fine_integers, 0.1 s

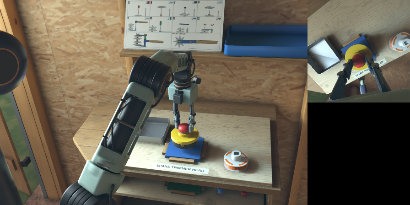R 625 45 141, 1 0 -100, 1 -100 0, 46. Camera -363 -487 940, 71 48 -52, 52 -85 -8
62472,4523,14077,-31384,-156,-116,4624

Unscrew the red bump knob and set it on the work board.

62479,4516,14175,-31383,-160,-120,5845
